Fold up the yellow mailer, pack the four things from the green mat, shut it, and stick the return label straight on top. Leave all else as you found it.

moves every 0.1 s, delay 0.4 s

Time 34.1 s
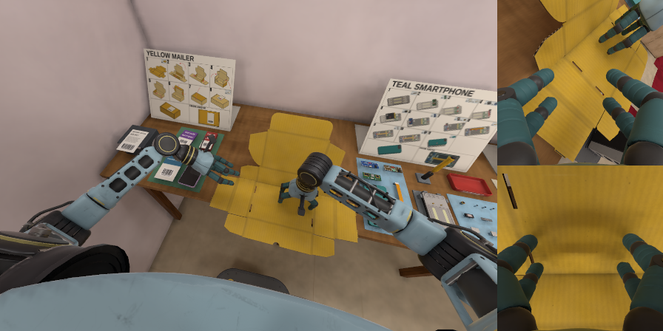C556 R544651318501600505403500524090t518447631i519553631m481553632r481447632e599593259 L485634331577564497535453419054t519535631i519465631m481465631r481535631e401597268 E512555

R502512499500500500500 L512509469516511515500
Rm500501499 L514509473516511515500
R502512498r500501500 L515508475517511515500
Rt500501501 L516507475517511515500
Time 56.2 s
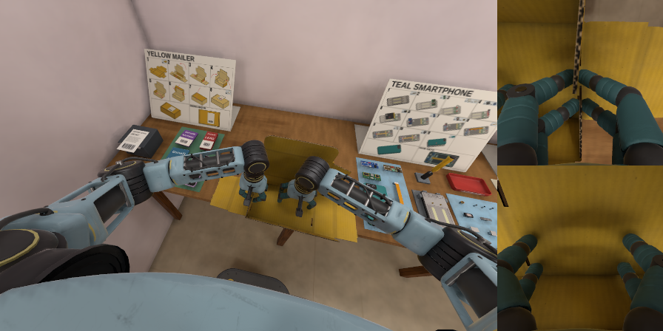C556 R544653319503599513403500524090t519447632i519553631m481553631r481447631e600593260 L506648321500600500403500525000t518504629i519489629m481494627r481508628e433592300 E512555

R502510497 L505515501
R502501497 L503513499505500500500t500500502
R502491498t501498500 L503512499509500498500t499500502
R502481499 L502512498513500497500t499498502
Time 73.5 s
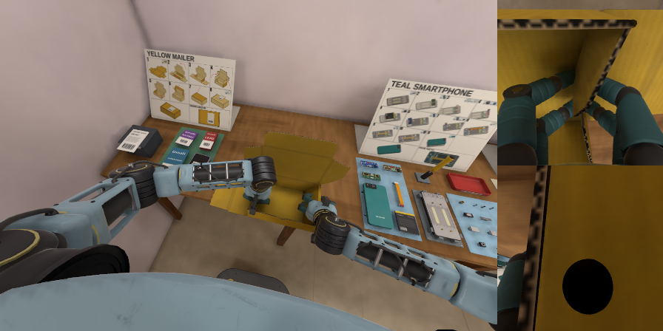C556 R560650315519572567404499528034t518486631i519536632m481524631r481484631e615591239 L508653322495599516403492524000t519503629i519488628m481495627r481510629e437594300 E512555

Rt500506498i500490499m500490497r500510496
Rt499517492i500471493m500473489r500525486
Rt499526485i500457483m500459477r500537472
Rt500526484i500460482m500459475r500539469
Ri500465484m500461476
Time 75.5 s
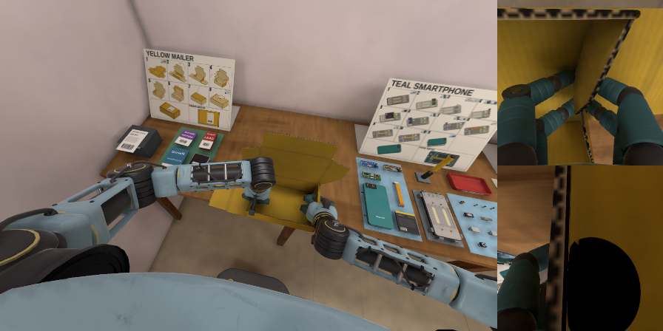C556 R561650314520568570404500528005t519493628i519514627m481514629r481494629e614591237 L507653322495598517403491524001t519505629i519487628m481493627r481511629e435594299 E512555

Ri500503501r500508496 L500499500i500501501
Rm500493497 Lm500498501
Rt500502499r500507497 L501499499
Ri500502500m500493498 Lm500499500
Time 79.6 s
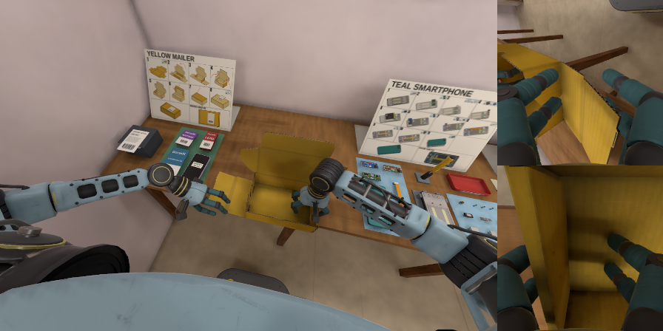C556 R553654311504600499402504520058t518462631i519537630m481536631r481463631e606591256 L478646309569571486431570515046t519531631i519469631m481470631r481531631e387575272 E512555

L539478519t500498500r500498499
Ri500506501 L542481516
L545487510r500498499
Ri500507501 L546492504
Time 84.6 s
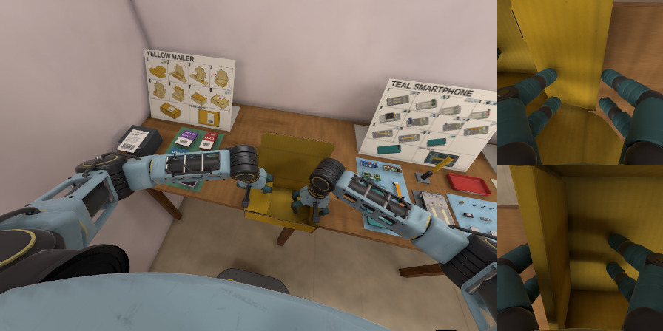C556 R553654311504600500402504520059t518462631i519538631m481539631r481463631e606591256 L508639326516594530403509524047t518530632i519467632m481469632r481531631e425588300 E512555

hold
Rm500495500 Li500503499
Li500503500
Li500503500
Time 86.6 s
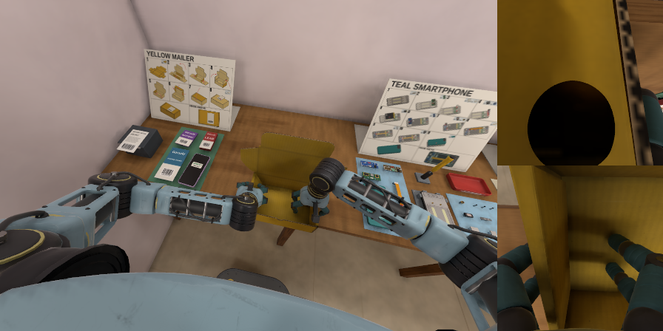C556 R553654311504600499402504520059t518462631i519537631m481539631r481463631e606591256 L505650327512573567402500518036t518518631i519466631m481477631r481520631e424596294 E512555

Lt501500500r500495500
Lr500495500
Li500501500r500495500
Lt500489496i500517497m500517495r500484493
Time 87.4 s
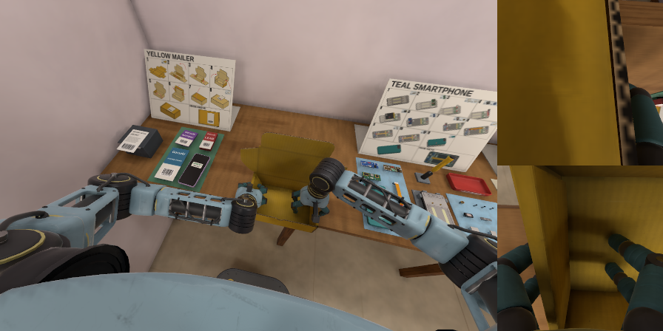C556 R553654311504600499402504520059t518462631i519538631m481538631r481463631e606591256 L504650327512572569402500518032t519513631i519465631m481475631r481511632e424596293 E512555

Lt499480488i500520490m500530482r500468474
Rm500497500
Ri500517500
Rm500499501 Lt500480487i500522488
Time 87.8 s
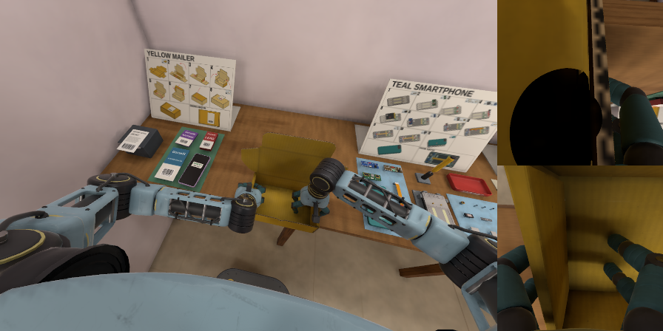C556 R553654310504600499402504520059t518462631i519537631m481536631r481463631e606591255 L504650327512572568402499517001t519505628i519488626m481486628r481504628e424596293 E512555

hold
Rm500500501
Ri500514500m500501501 L504500498501500499500t500484491i500516492m500524487r500474482
L504500498504500499500t500488494i500509496m500518492r500480487
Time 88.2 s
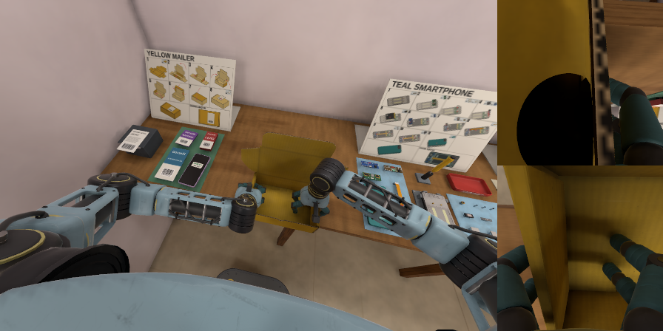C556 R553654310504600499402504520061t518462631i519540631m481535631r481463631e606591255 L504650327512572568402499517003t518506628i519487627m481486628r481504629e424596293 E512555

Ri500513501m500502501 L504501497507500498500t500491496i500505498m500513495r500484491
Ri500512501 L504502497508500498500t500493497i500502499m500510496r500487492e499501499
Rm500503501 L504503497508500498500t500494498i500499500m500508497r500489494
L504504498508501498500t500495498i500499500m500507497r500490495
Ri500511500m500504500 L504505498508500498500t500496499i500498501m500505498
Lt500495498i500497501m500507497r500490495
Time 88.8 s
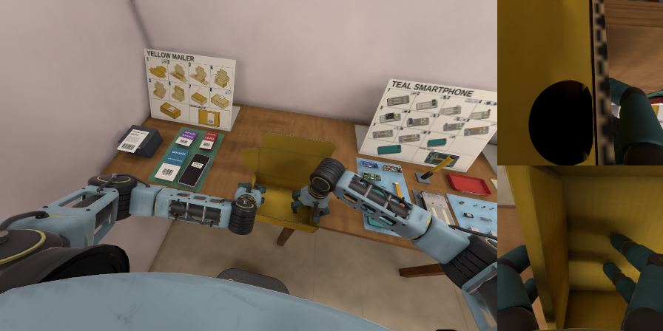C556 R554654311504600500402504520062t518462631i519540631m481535631r481463631e606591255 L504650327512570570402499517004t519506628i519486627m481485629r481505629e424596293 E512555

Ri500510500m500505500 L504506498506500499500t500496498i500496502m500506498r500491495
hold
Rm500506501 Lm500505498
Ri500509500 Lr500491495
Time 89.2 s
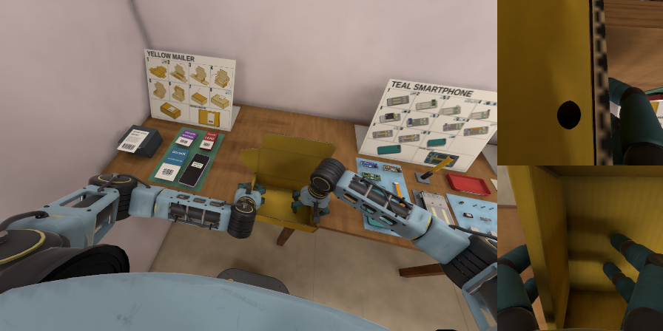C556 R554653311504600500402504520062t518462631i519540632m481535631r481463631e606591256 L504650327513567573402500518007t519507629i519484627m481485629r481506630e424596293 E512555

Rm500507501 Li500499500m500504498
Ri500508501
R501508498i500507501m500508501 L503505498t500493497i500503498m500508496r500487493
R501498498 L503504498505500499500t500485492i500518493m500521490r500475484
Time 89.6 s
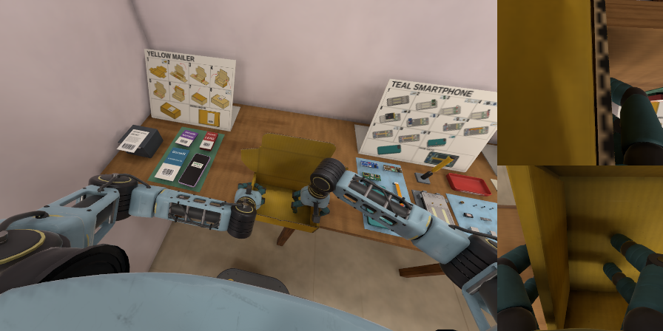C556 R554653311504600500402504520062t518462631i519540631m481536631r481463631e606591256 L504650327513568573402500518011t519508629i519481629m481485629r481507630e424596293 E512555

R501484498m500509501e496494512 L503504498502500499500t500477486i500530484m500532480r500465473
R500466499i500505501 L503503499501500499500t500477486i500526486m500532480r500466473
R501449499499501499500i500496500m500501500 L501503501500499500500i500523487m500532479
R504443500498504501500i500493499m500496499 L498502508
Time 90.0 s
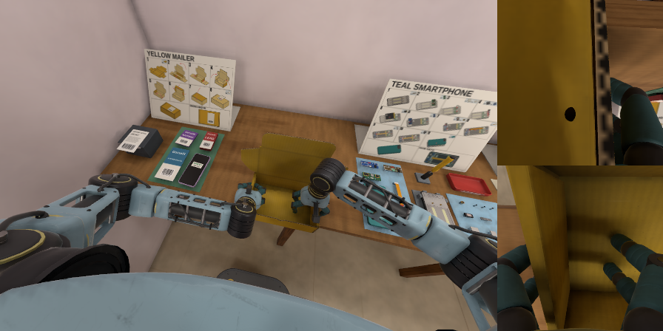C556 R554653311504600500402504520062t518462631i519540631m481536631r481463631e606591256 L504650327513568573402500518011t519508629i519481629m481485629r481507630e424596293 E512555

R508445501497507504500i500493499m500495499 L494502518t500479486
R512457504496512507500i500495499 L490502528
R515470506494516510500 L487502534
R517480508493519511500 L485502537
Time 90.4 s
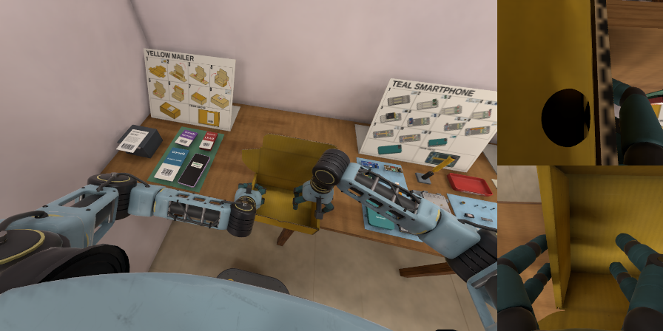C556 R553644310506600499402506521068t518462631i519546632m481543632r481463631e607588256 L504650326513569571402500519003t519506628i519487627m481486628r481505629e424596293 E512555

R518486508493520512500 L485502537
R519488508493520512500 L486502535t499480487i500525486
R519489507493520513500 L488502530
R518489507493519513500 L492502520
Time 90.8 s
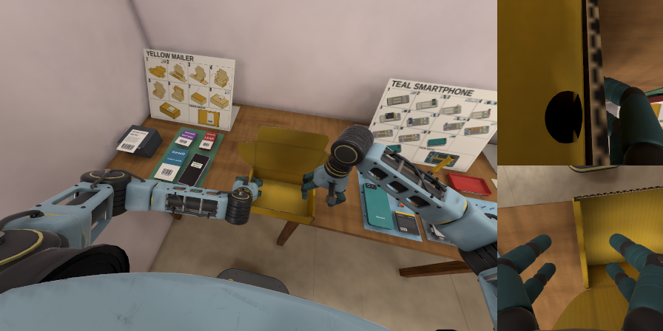C556 R556628312497600494406499534060t518462631i519539631m481539631r481463631e610583257 L501650335512570571402500518003t519505628i519486627m481486628r481505629e421594294 E512555

R518490507493520513500
R518490507493520512500 L498502505
R518490507494520512500
R518489507494520512500
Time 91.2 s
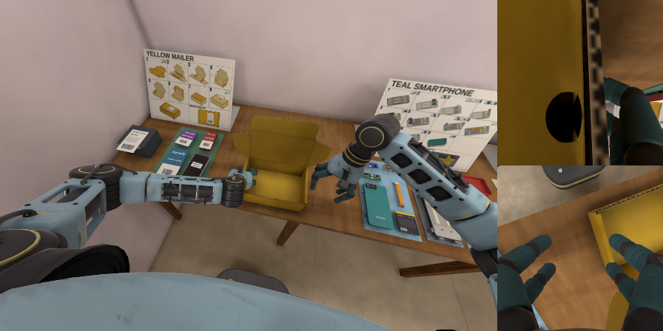C556 R562623314481597488417490555060t518462631i519538631m481539631r481463631e612582255 L497650345512570571402500517003t519505628i519486627m481486628r481505629e418590295 E512555

R517489508494520513500
R516489509493520513500
R515489510493519513500
R513489512493519512500
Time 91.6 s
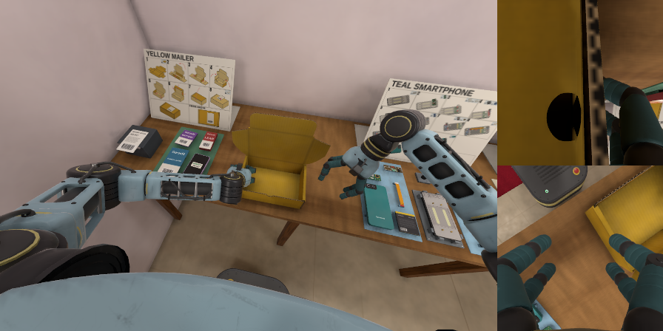C556 R567620317465593487433485573060t518462631i519538631m481539631r481463631e614581252 L496650347512570571402500517003t519505628i519486627m481486628r481505629e417590295 E512555

R511489514493520512500
R508489518493520512500
R506489520494520512500
R504488522494520513500
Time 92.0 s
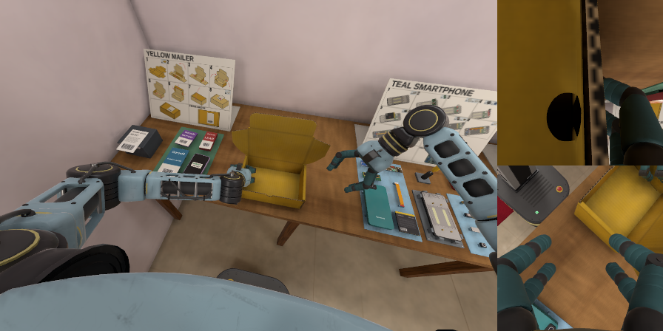C556 R571615320449585490454483587060t518462631i519538631m481539631r481463631e615581250 L496650347512570571402500517003t519505628i519486627m481486628r481505629e417590295 E512555

R502488523494520513500
R502487524494520513500
R501488524493520512500
R502488523493520512500 Lt500481488m500532479r500467473
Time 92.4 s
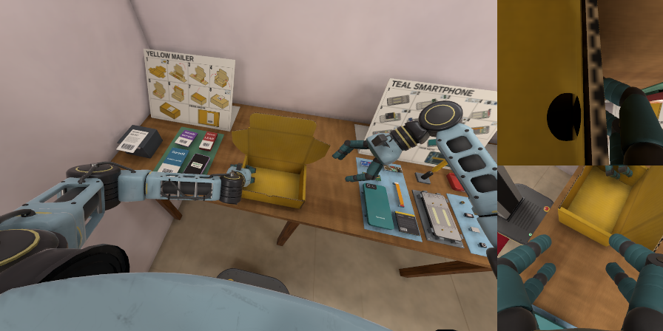C556 R574611327436577496477486596060t518462631i519538631m481539631r481463631e615581251 L496650347512570571402500517003t519505628i519486627m481486628r481505629e417590295 E512555

R501489522494519512500
R501490520495517510500
R501492516496514508500
R501495510497509506500e496497508
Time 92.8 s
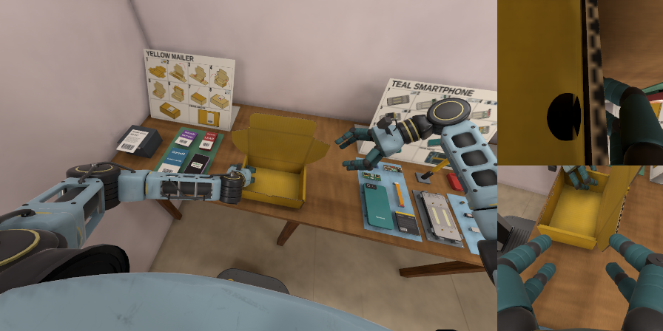C556 R574607334427568505498491600060t518462631i519538631m481539631r481463631e613582254 L496650347512570571402500517003t519505628i519486627m481486628r481505629e417590295 E512555

R501497504499505503500
hold
hold
hold
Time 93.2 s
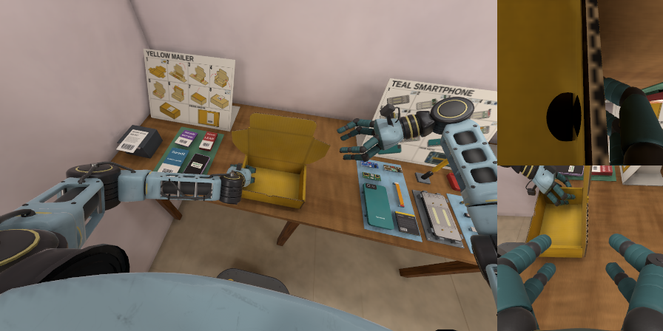C556 R574604342421560515518499598060t518462631i519538631m481539631r481463631e611582256 L496650347512570571402500517003t519505628i519486627m481486628r481505629e417590295 E512555

hold
hold
R500501498
R500501497
R500500497
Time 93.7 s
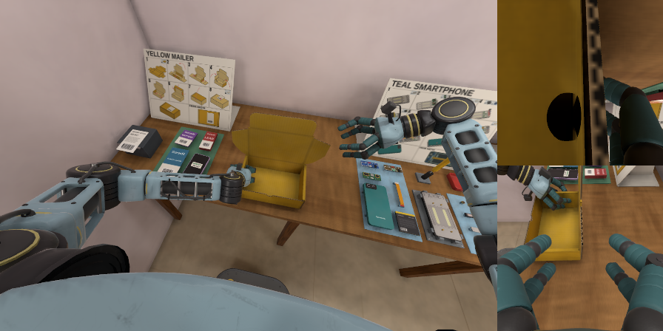C556 R574603343421558518522500597060t518462631i519538631m481539631r481463631e612581256 L496650347512570571402500517003t519505628i519486627m481486628r481505629e417590295 E512555

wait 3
B501500500
B508500500
B519500500
B531500500
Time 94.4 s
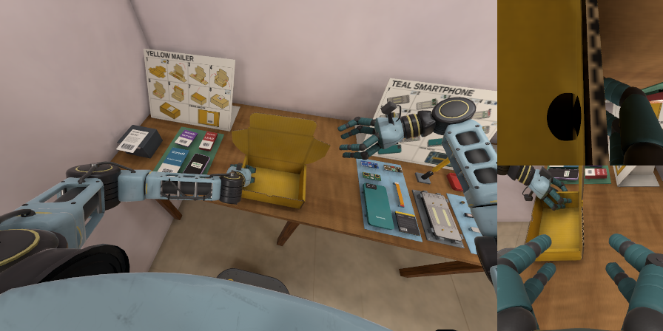C556 R574602343421558518522500597060t518462631i519538631m481539631r481463631e612582256 L496650347512570571402500517003t519505628i519486627m481486628r481505629e417590295 E512555

B538500500
B538500501
B531500500
Lt500480487i500524487m500532480 B518500500
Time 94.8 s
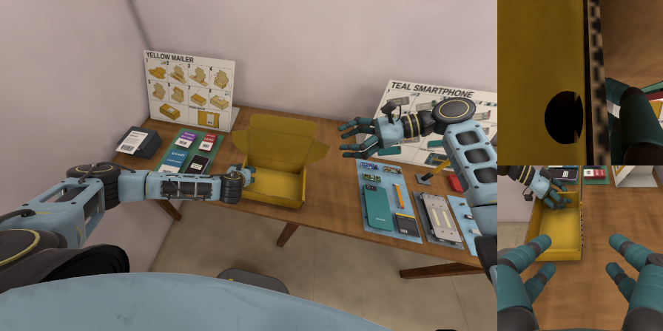C556 R574602344421558518522500597060t518462631i519538631m481539631r481463631e612582258 L496650348512569571402499517003t519505628i519486627m481486628r481505629e418590297 E512555

hold
hold
hold
hold
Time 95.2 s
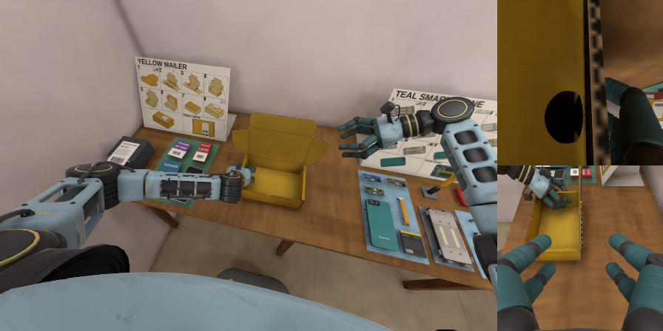C556 R573603344420558518522500597060t518462631i519538631m481539631r481463631e610581258 L495650348512570571402499518003t519505628i519486627m481486628r481505629e416589297 E512555

L500502501
hold
hold
hold
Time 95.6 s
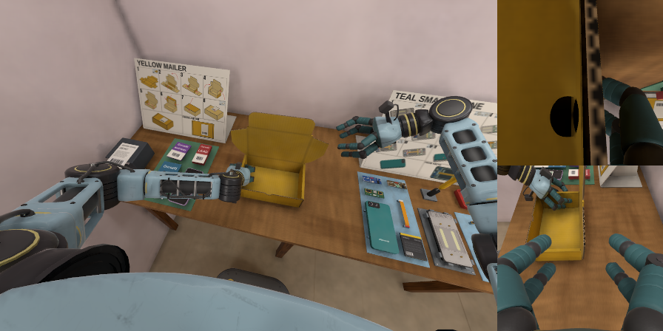C556 R573602345420558518522500597060t518462631i519538631m481539631r481463631e610582259 L494650349512569571402499517003t519505628i519486627m481486628r481505629e416589298 E512555

Rt500512500i500488500m500488500r500512500 L499499499500500500500t500489494i500513494m500518491r500481488
Lt500501500i500501500m500500499r500499500
Rt500512500i500488500m500488500r500512500 L499498500t500502500i500498500m500498500r500502500
Rt500505500i500490500m500489500 L499496500t500504500i500496500m500496500r500504500
Rt500505500i500495500m500495500r500505500 L499486499t500514501i500488501m500489501r500517500
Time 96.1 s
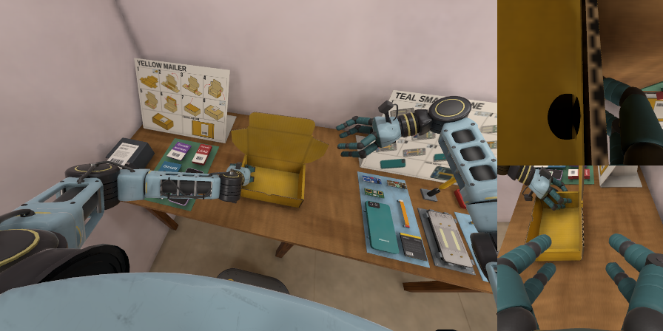C556 R573603345420558518522500597060t518462631i519538631m481539631r481463631e610581259 L494650349512570571402499518003t519505628i519486627m481486628r481505629e416589298 E512555

Rt500504500i500495500m500495500r500505500 L499474498t500531502i500472503m500473502r500532501
Rt500504499i500495499m500496499r500505499 L499459496t500538502i500463503m500464502r500539501
Rt500509498i500485496m500486496r500514496 L497449495499500500500t500530501i500471502m500472501r500532501
Rt500503500i500495499m500495499r500505499 L491447492494500501500i500485500m500487500
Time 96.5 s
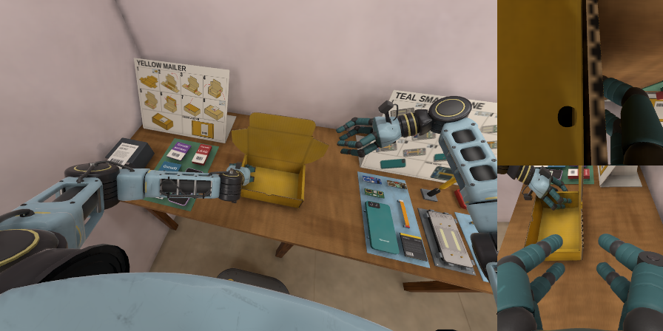C556 R573603345420558518522500597035t518475631i519526631m481526631r481474631e609581259 L494650349512570570402499517009t519508628i519483628m481483628r481507629e415589297 E512555

Rt500507498i500490497m500490497r500510497 L482452488488500502500t500507500i500497500
Rt500496501i500507502m500506502r500494502 L475466485482500504500i500501500
Rt500496501 L471479483479500504500
L470490482478501505500
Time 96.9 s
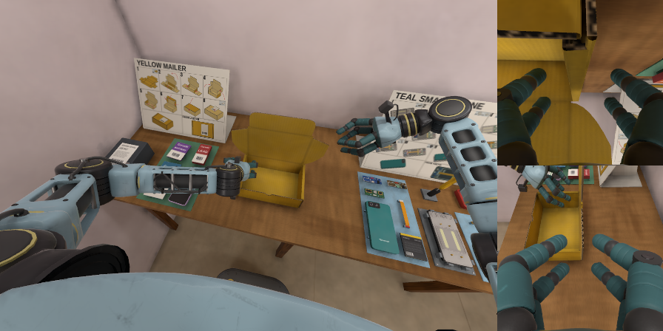C556 R573603345420558518522500597022t518480630i519519630m481519630r481481630e610581259 L494639348512570570402499518076t519544631i519452631m481452631r481542631e413586298 E512555

L470495482477501505500
L469497482477501505500
L469498483476500504500e485483495
L468499483476500504500
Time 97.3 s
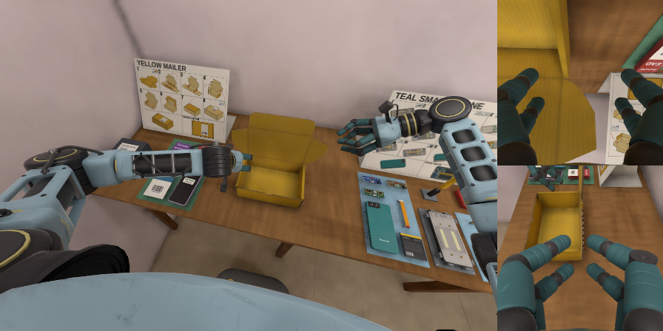C556 R573603345420558518522500597019t518481630i519517630m481517630r481483630e610581259 L487626344510581558402499518087t519551631i519448631m481449631r481551631e406578299 E512555

L465499483476501504500
L459500483477502505500
L454501485478503505500
L446504489481505504500
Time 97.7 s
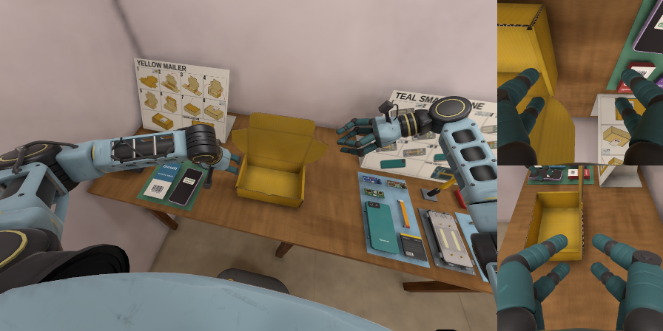C556 R573603345420558518522500597025t518479631i519521631m481521631r481480631e610581259 L477626337506593536402499519086t519551631i519449631m481449631r481551631e400573297 E512555

L440507493486506503500
L440511498492507502500
L445516500496507501500
L462522501498506501500
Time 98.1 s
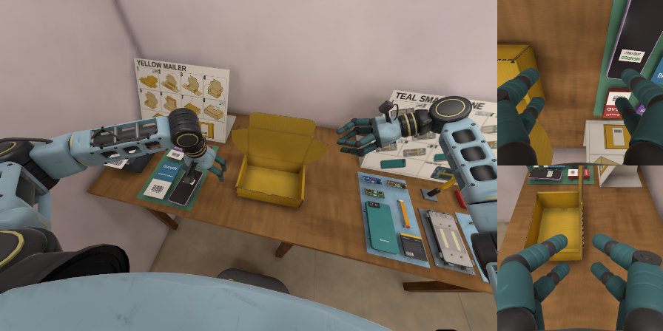C556 R573603345420558518522500597025t518479631i519521631m481521631r481480631e610581259 L467626332502599514402499521086t519551631i519449631m481449631r481551631e395568293 E512555

L479525500
L492520500
hold
hold
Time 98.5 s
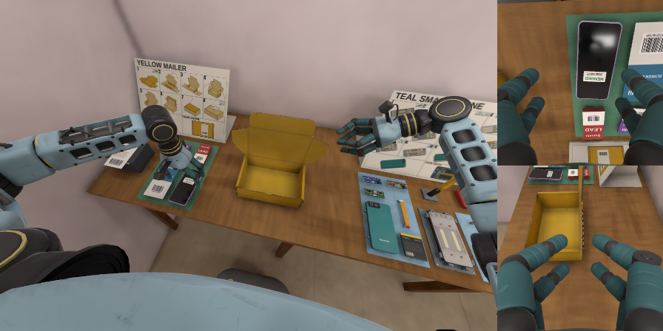C556 R573603345420558518522500597025t518479631i519521631m481521631r481480631e610581259 L446629330500600499404500529086t519551631i519449631m481449631r481551631e387563284 E512555

hold
hold
hold
hold
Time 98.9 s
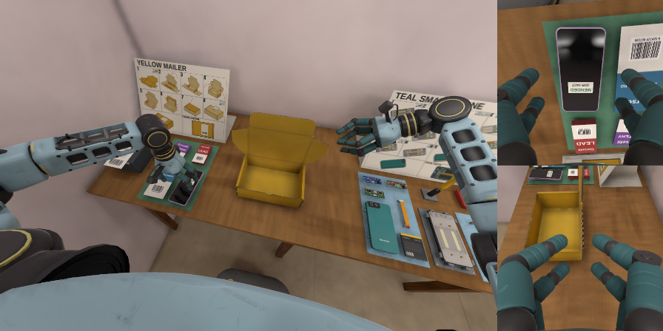C556 R573603345420558518522500597025t518479631i519521631m481521631r481480631e610581259 L441636331499600497405500532086t519551631i519449631m481449631r481551631e386563282 E512555

hold
R499498499 L499498499
hold
hold
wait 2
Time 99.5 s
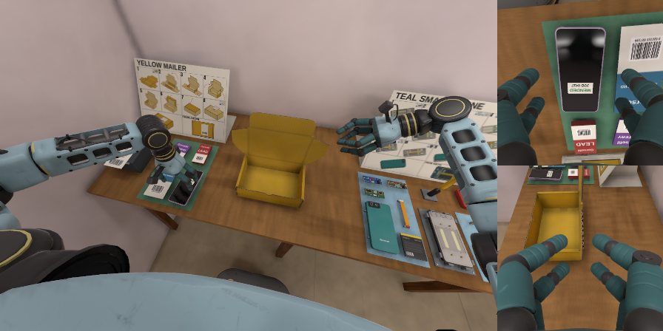C556 R573603345420558518522500597025t518479631i519521631m481521631r481480631e610581259 L441636331499600498405500532086t519551631i519449631m481449631r481551631e386563282 E512555

L501510500
L502521502
R500500499 L503532504
L503536505
L503535505
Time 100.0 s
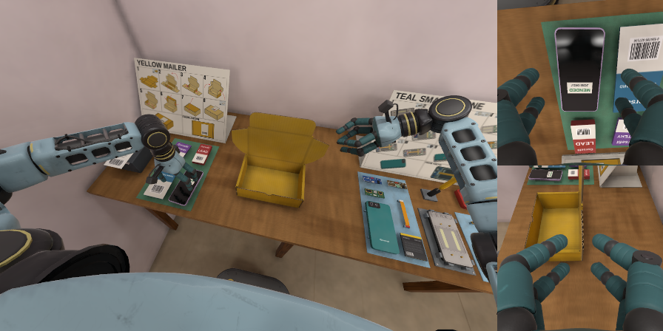C556 R573602345420558518522500597025t518479631i519521631m481521631r481480631e610581259 L440636331499600498405500532086t519551631i519449631m481449631r481551631e385563282 E512555

L502531504
L502521502
hold
L500503499501500500500
